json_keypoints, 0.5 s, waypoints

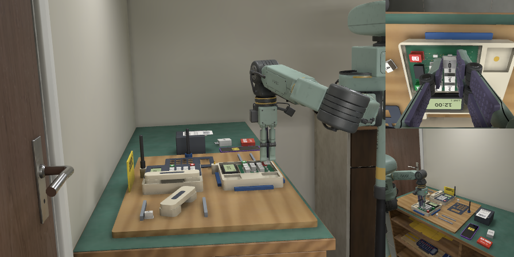R 507 -16 86, 0 0 -100, 0 100 0, 19. Base. Camera 745 1412 436, -1 -98 -18, -100 2 -5
{"arm": {"points": [506.6, -16.0, 205.7, 506.6, -36.2, 85.8, 506.5, 3.3, 85.6]}, "base": [0.0, 0.0, 0.000]}

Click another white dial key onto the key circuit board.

{"arm": {"points": [506.2, -16.9, 194.7, 506.3, -34.4, 74.6, 506.3, 1.4, 74.7]}}
